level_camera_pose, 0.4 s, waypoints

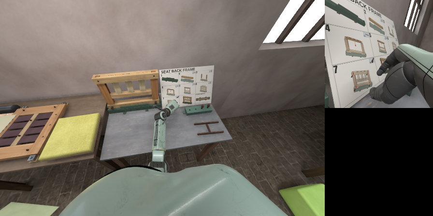R 86 745 658, 8 78 62, 76 -45 47, 21, tips 19 29 149, 20 85 151, 8 53 89, -13 48 80. Base. Head -40 50. Camera 833, 0 77 64, 100 0 0
R522686415508578562576455547021t500500500i500500500m500500500r500500500 B500500500 E500500

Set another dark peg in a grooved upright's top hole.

R549683417519593531556464575020t500501500r500500499 E501500
